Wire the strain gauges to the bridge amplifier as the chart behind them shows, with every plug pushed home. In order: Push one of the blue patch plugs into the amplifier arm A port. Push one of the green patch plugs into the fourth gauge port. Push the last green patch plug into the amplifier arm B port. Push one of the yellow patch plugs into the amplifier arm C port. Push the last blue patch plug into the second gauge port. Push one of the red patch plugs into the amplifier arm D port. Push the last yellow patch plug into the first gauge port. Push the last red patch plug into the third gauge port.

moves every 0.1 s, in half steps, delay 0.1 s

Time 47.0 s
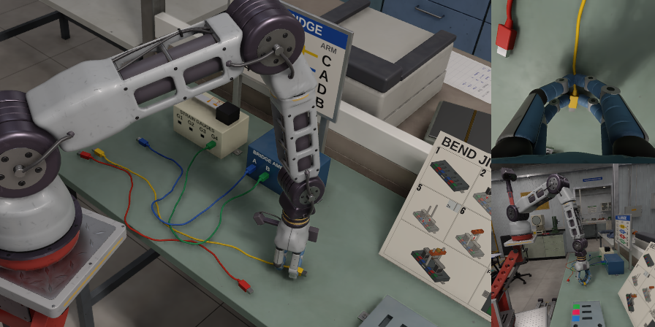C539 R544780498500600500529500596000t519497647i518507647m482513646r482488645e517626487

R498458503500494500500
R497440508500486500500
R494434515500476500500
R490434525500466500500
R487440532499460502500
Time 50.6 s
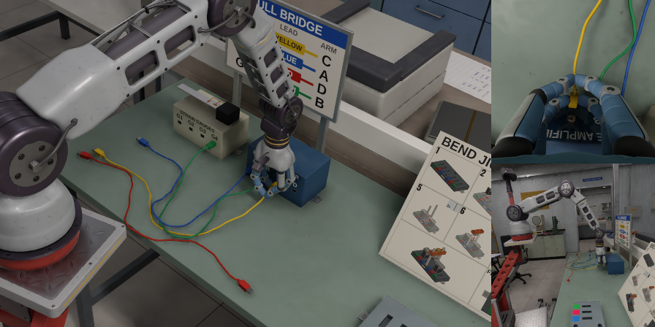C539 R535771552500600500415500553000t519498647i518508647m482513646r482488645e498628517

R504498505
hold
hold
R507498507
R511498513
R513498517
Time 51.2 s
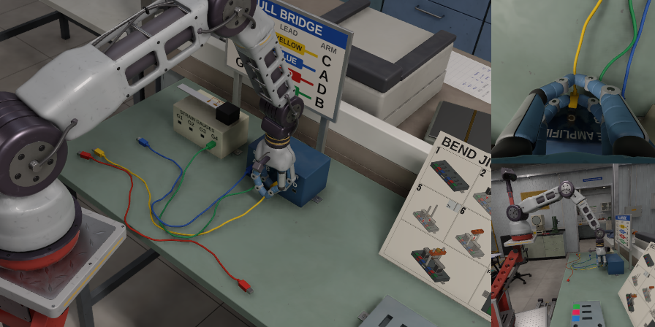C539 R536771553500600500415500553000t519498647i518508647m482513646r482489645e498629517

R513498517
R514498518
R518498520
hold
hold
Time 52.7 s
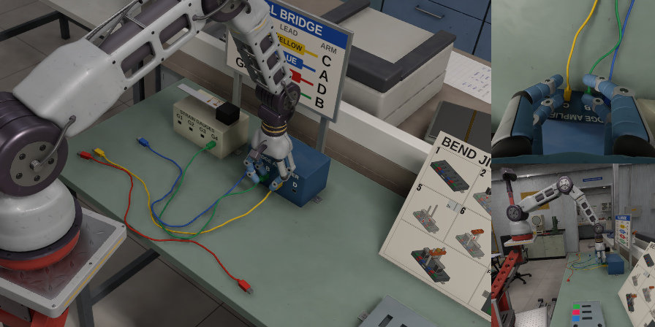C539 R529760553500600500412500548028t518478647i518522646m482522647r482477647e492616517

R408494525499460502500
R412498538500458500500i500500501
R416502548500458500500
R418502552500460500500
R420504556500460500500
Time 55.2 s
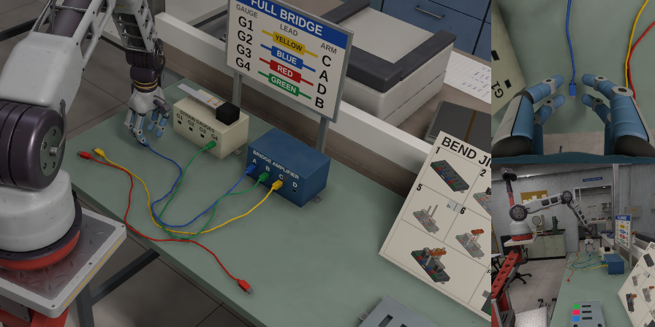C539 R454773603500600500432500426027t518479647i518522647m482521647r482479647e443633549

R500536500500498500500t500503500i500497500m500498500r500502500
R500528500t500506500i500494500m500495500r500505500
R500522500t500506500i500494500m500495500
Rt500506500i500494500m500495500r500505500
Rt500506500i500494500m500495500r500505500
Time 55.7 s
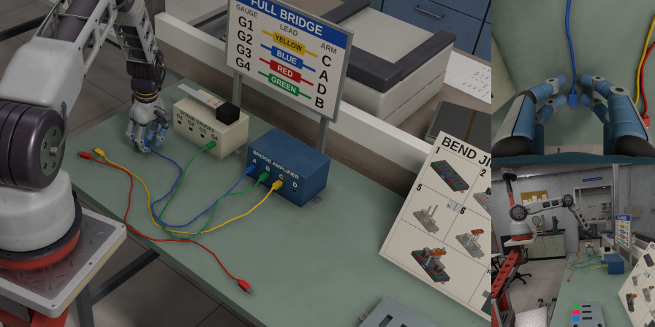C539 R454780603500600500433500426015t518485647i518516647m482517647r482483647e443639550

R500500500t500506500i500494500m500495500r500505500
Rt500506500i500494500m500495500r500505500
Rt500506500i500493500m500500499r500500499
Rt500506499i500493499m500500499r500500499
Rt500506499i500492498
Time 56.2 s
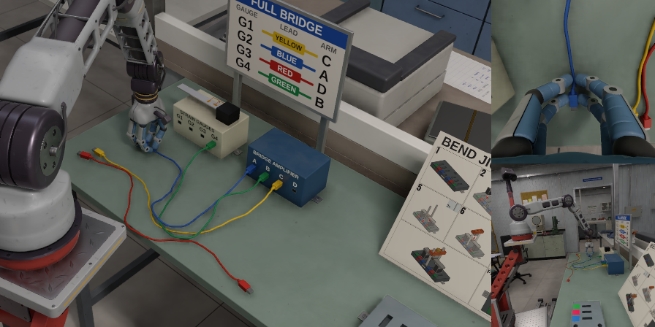C539 R454780603500600500433500426001t518493647i518510648m482514647r482485647e443639550

Rt500506499i500491499
Rt500508496i500487494m500491497r500510497
Rt500520488i500470482m500474487r500527487
Rt500531479i500457468m500461475r500540475
Rt500533477i500455465m500459472r500541472
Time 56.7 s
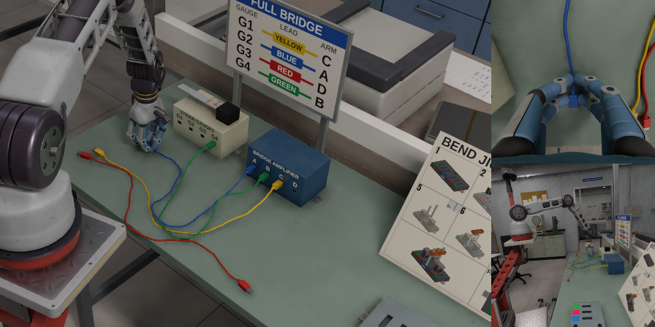C539 R454780603500600500433500426000t518496647i518506647m482512646r482487646e443639550

Rt500531479i500458467
hold
R500498500
R500486500
R500472500t500529480
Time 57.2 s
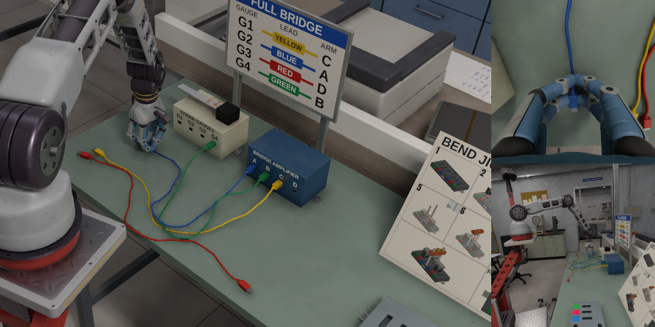C539 R454780603500600500433500426000t518498646i518506647m482512646r482488646e443638550

R501456498500510500500
R502450497500522500500
R504452498500532500500
R504462498500536500500
R504466498500538500500
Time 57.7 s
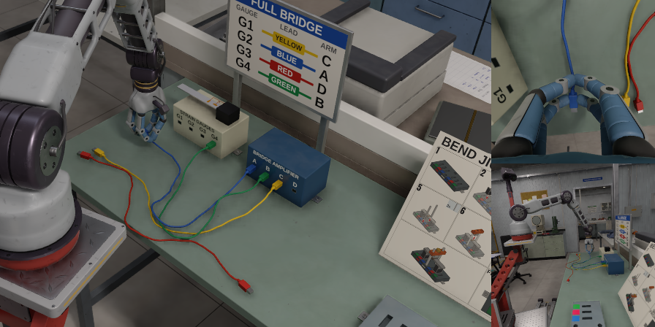C539 R454769602500600500422500438000t518498646i518506647m482512646r482488646e443628548

R504466498500538500500
R505466496500538500500
R508468496499538502500
R509468494499538502500
R512470494500540500500
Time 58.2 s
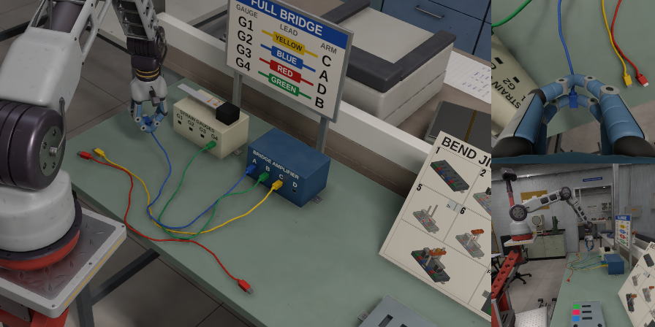C539 R456761602500600500405500467000t518498646i518506647m482512646r482488646e444621545

R514470490500540500500
R518476488500538500500
R522482486500538500500
R526488484498538499500
R529496484498538499500
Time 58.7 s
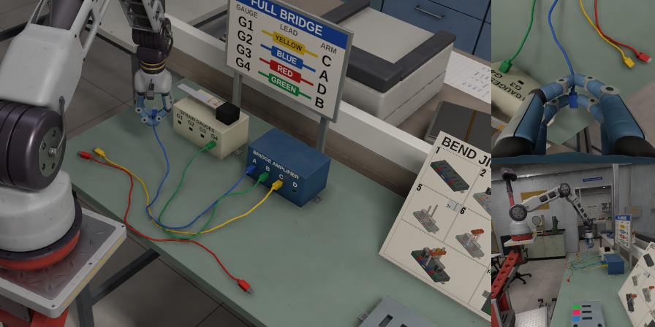C539 R460754599500600500400500501000t518498646i518506647m482512646r482488646e447616542

R529502487500538500500
R527512490500538500500
R526520494500540500500
R520526500500540500500
R515528503500538500500
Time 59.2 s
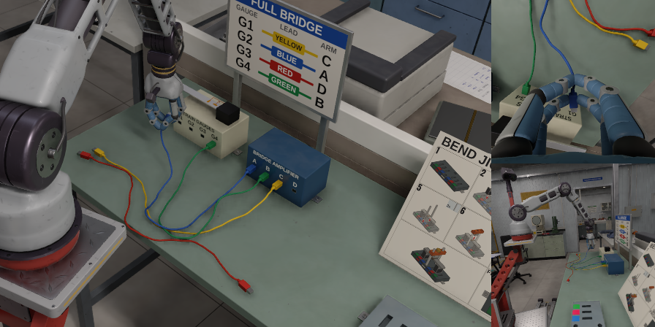C539 R467757596500600500406500535000t518498646i518506647m482512646r482488646e451618542

R510532507500538500500
R510534510500538500500
R509538511500536500500
R511542513500532500500
R511542513500520500500
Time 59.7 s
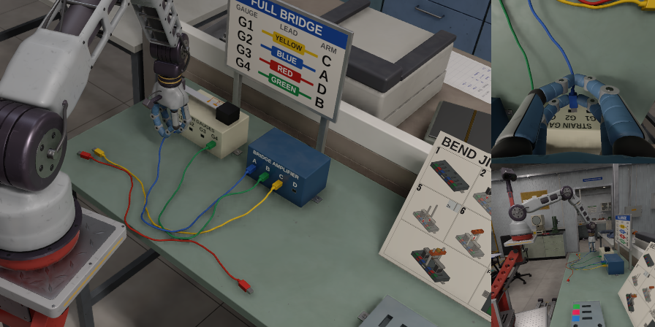C539 R470765598500600500423500564000t518498646i518506647m482512646r482488646e453627545

R509534511
R506518509
hold
R500500500
hold
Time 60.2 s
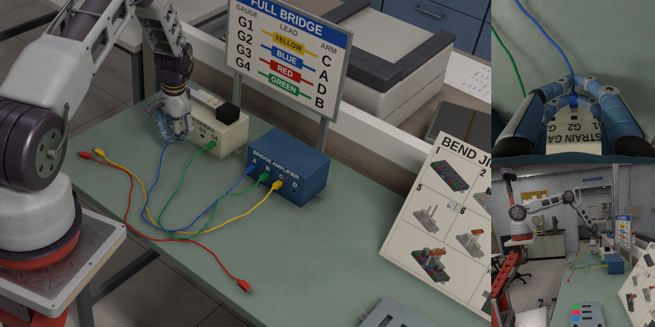C539 R472771600500600500427500568000t518498646i518506647m482512646r482488646e454632546

hold
R509496509494500505500
R516492516490500510500
R517494517491500509500
R511498513
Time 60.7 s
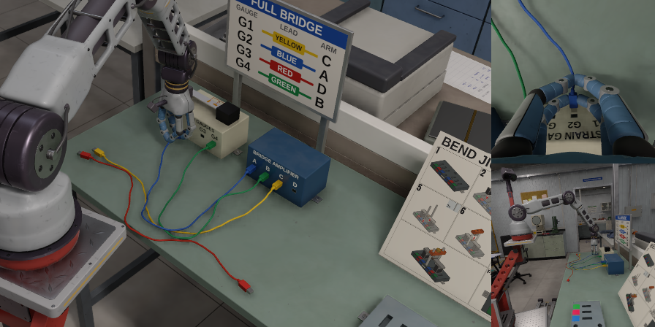C539 R473770602496600495427500568000t518498646i518506647m482512646r482488646e456636546

R509500509
R507500507
R507500507
R507500507
hold
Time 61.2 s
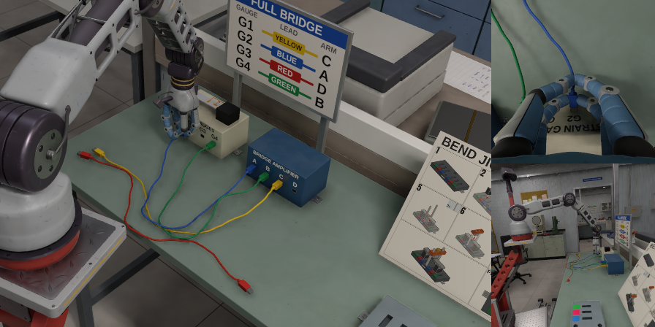C539 R475771604495600494427500568000t518498646i518506647m482512646r482488646e457638546

R504498505
hold
hold
R507498507
R511498513
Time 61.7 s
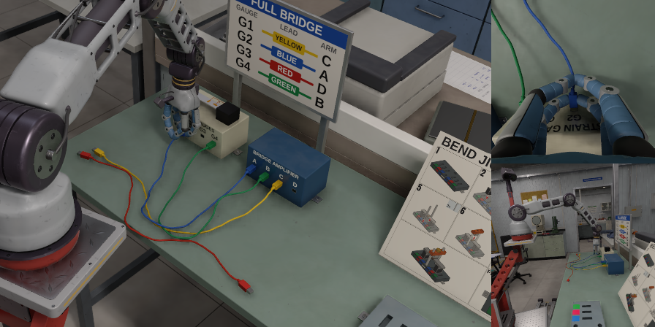C539 R476770604495600494427500568000t518498646i518506647m482512646r482488646e457639546

R512498514
R511498515
R514498518
R516498519
R512498514
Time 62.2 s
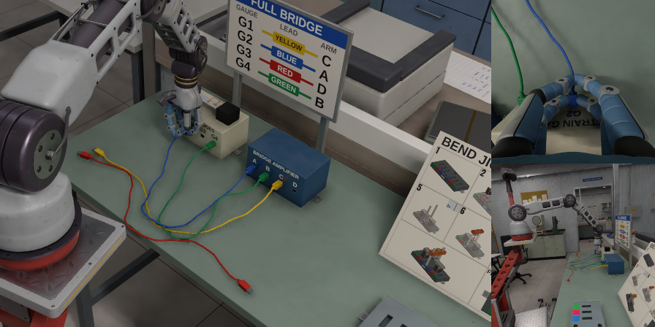C539 R477771606494600493427501568000t518498646i518506647m482512646r482488646e458641547

R511496515503500500500
hold
hold
R505496506t500528480i500458467m500460473r500540473
R502496501t500518487i500469478m500470482r500531482
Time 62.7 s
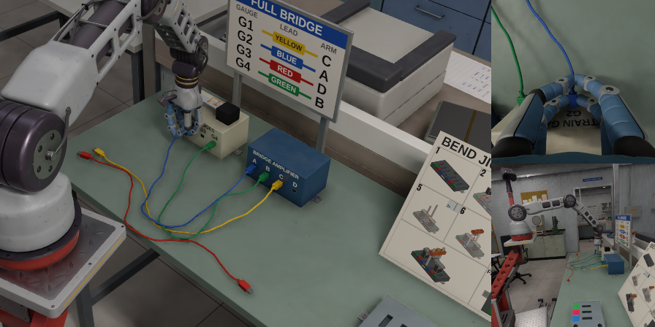C539 R477771606494600494427500568000t518498646i518506647m482512646r482488646e458641547

R500498500t500498497i500493493m500491495r500510495
R502494501t500484500i500512499m500507500r500493500
R501480498501500498500t500484502i500516501m500509501r500491501
R499462492503500495500i500515502m500509501r500491501
R494450467505504496500t500495501i500507501r500495501
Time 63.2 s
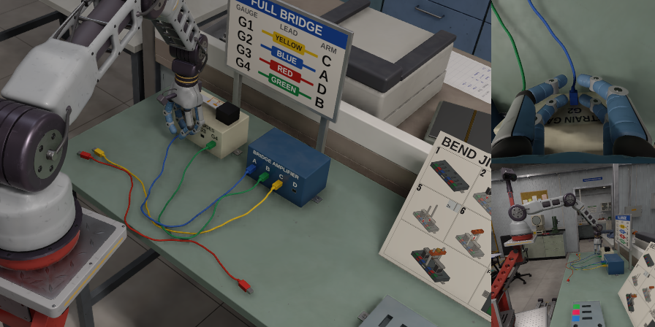C539 R477767605496600495427500568022t518481647i518519646m482520646r482480647e458636546

R492446443505512496500m500501500r500499500
R495458418503524495500
R497476404503534495500
R508492400502540497500
R519496401501542498500
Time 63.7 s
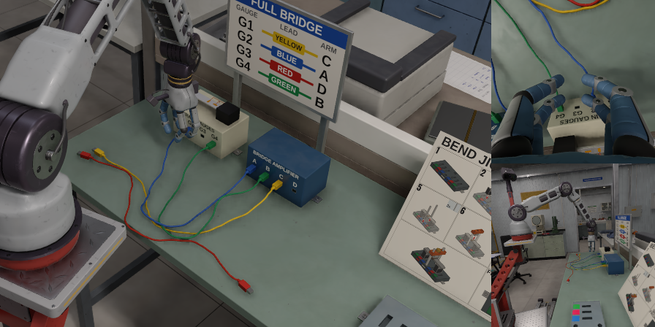C539 R476758585499600500444499583025t518479647i518521646m482521646r482479647e458615538

R528500402498542499500
R531502402498540499500
R534504404498540499500
R536504405500540500500
R537506406500542500500
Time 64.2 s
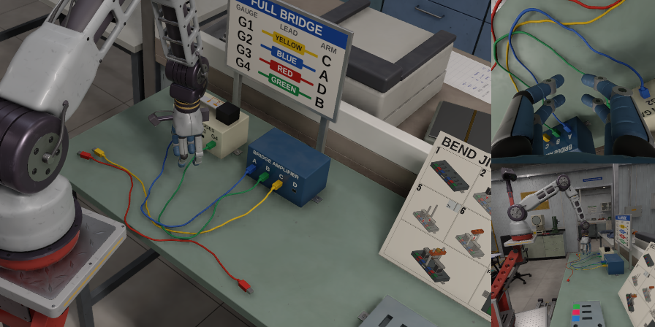C539 R484758560500600500477500597025t518479647i518521646m482521646r482479647e467607530

R540506406500542500500
R540506406498540499500
R540506406497540500500
R539508407499540502500
R542508407500542500500
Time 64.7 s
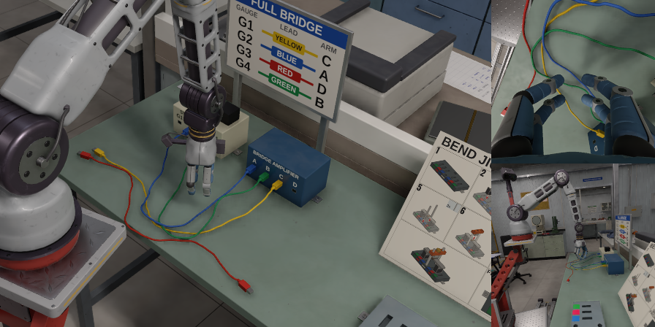C539 R494760536500600500513500599025t518479647i518521646m482521646r482479647e481604519

R542508407500540500500
R542508407498540499500
R542510407498540499500
R541512409500540500500
R542514410500540500500
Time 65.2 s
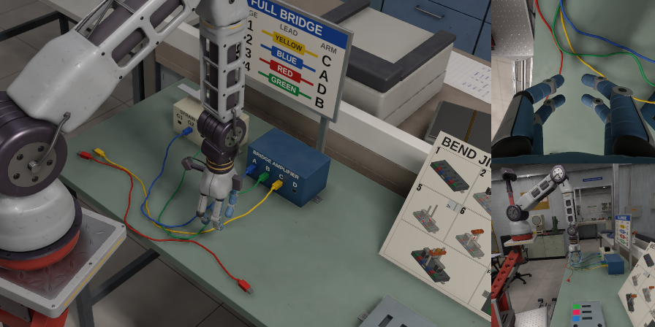C539 R505762513500600500547500588025t518479647i518521646m482521646r482479647e495605505

R542516410500542500500
R541520409500540500500
R537526414500536500500
R529532435500526500500
R519534457500516500500
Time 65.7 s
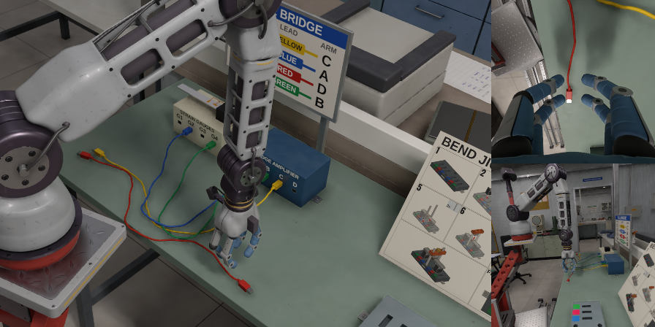C539 R514768491500600500573500569025t518479647i518521646m482521646r482479647e509610489

R511522478
hold
hold
hold
hold
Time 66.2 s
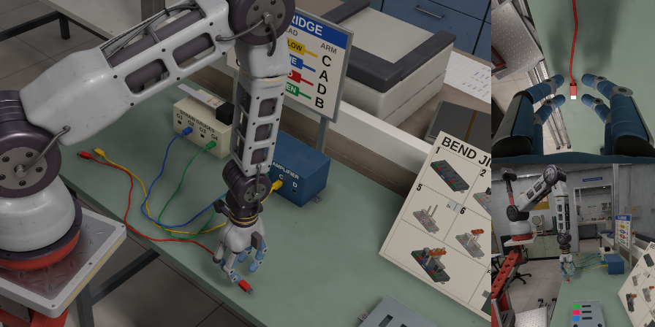C539 R516771488500600500574500567025t518479647i518521646m482521646r482479647e511613487

R499516502
R499530502
R500538500
R500534500t500502500i500499500m500499500r500502500
R500528500t500505500i500495500m500495500r500505500
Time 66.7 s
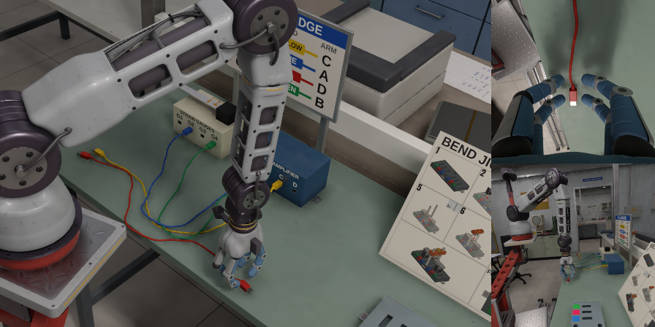C539 R515777488500600500574500567025t518480647i518521646m482521646r482479647e514619488

R500520500t500505500r500505500
Rt500505500i500495500m500495500r500505500
R500504500t500505500i500495500m500495500r500505500
Rt500505500i500495500m500495500r500505500
Rt500505500i500495500m500495500r500505500
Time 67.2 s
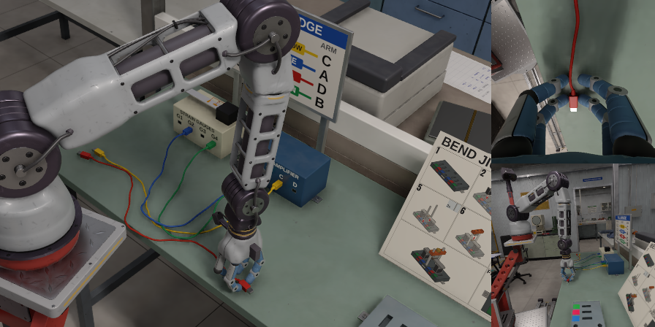C539 R515780489500600500574500567009t518488647i518513647m482515647r482486647e515622488

Rt500505500i500495500m500500499r500500499
Rt500506500i500495500m500500499r500500499
Rt500506500i500495500
Rt500506500i500494500
Rt500507499i500493499m500500501
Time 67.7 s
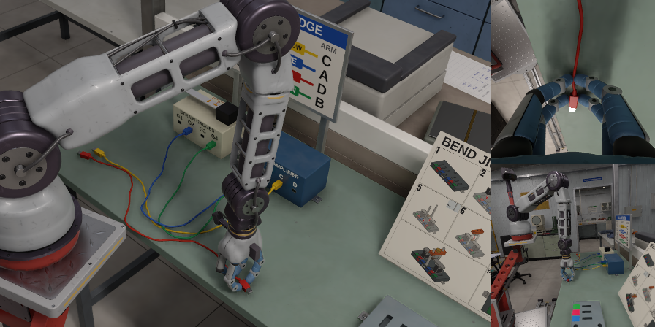C539 R515780489500600500574500567000t518493648i518509648m482515646r482486646e515622488

Rt500503498i500492498
Rt500515492i500480490m500483493r500516493
Rt500526484i500466478m500467482r500531483
Rt500535477i500456465m500458471r500540473
Rt500532478i500457467m500459472r500539474
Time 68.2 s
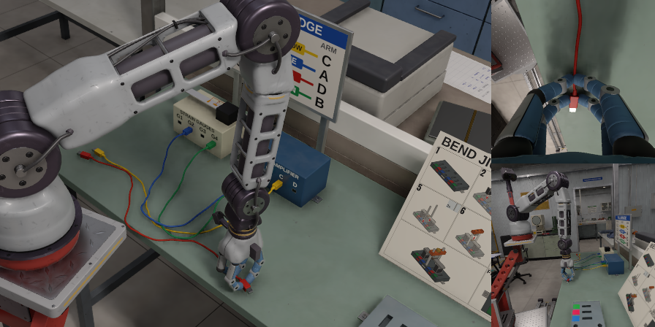C539 R515780489500600500574500567000t518496647i518506647m482514646r482489645e515622488

hold
R500494500
R500480500
R500462503500496500500
R503446507500486500500
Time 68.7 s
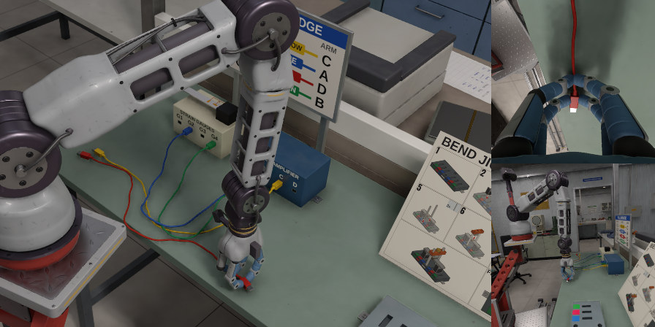C539 R515776489500600500574500567000t518496647i518506647m482514646r482490645e513618488

R505440513500476500500
R507442517500466500500
R510450524500462500500
R512454528500458500500
R513460534499458502500
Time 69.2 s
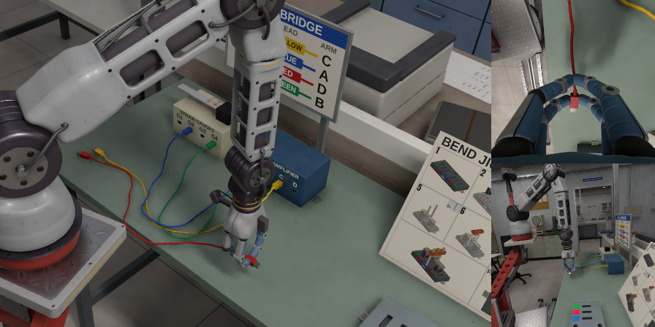C539 R517762494500600500552500586000t518496647i518506647m482514646r482490645e506605488

R515466538500460500500
R516472543500460500500
R517476544500458500500
R520482548500458500500
R521486550502460501500
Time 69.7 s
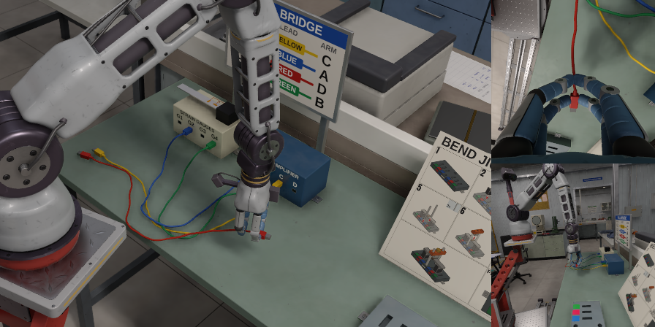C539 R522755504500600500517500599000t518496647i518506647m482514646r482490645e501600493

R520492551502460501500
R520494551500460500500
R520498551500460500500
R521498550500458500500
R521500550500458500500
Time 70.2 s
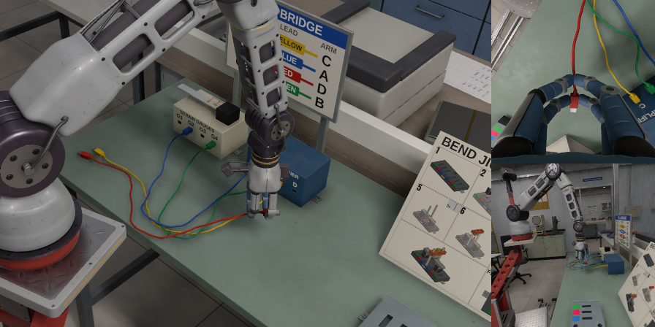C539 R527754517500600500481500598000t518496647i518506647m482514646r482490645e499602498

R520502551500458500500
R520504551501460498500
R521504550501460498500
R521508550500460500500
R522514548500460500500
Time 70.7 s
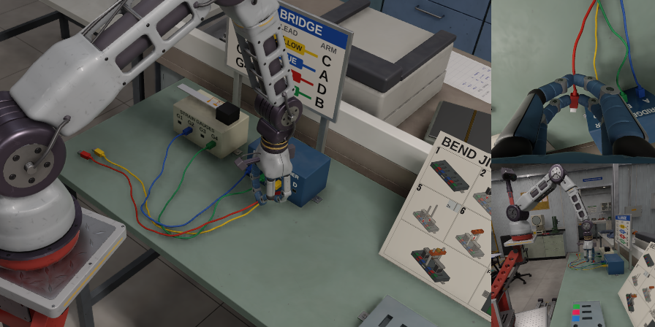C539 R533755530500600500447500585000t518496647i518506647m482514646r482490645e498607504

R521522542500460500500
R519532536500458500500
R521542530500460500500
R520550524501466498500
R518552520501474498500
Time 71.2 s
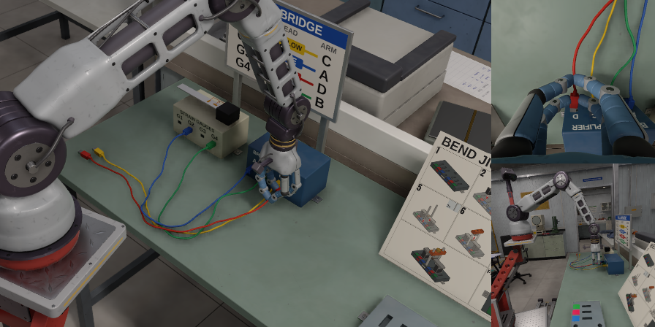C539 R538764539500600500422500562000t518496647i518506647m482514646r482490645e500619509

R513546517
R511532513
R504514505500500500500
R502502501
hold
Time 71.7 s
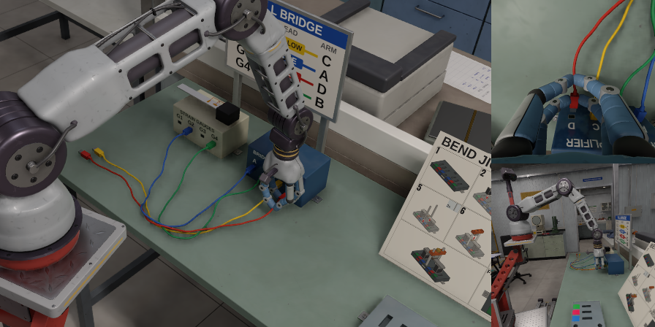C539 R540771541500600500418500557000t518496647i518506647m482514646r482490645e502626511

hold
R507500505
R513500509500498500500
R513502512
R512502511
R507500510
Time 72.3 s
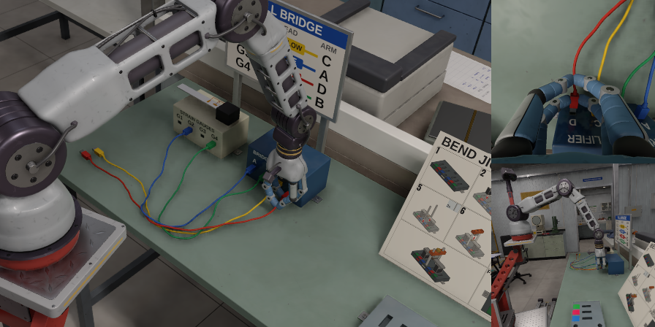C539 R542771543500600500418500557000t518496647i518506647m482514646r482490645e502628512

R507498510
R506500509
R507500507
hold
hold
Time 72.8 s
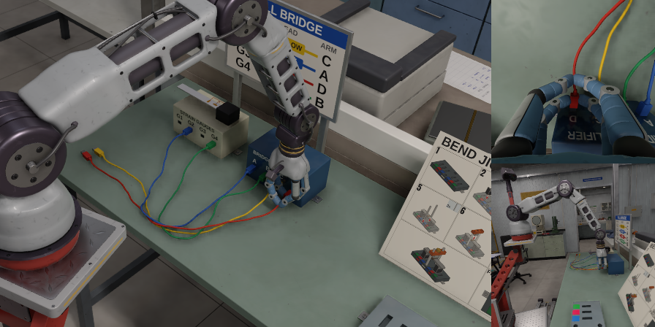C539 R543771545500600499418500557000t518496647i518506647m482514646r482490645e503629512

hold
R509500509
R511498513
R511498515r500537475
R513498517
R516498519
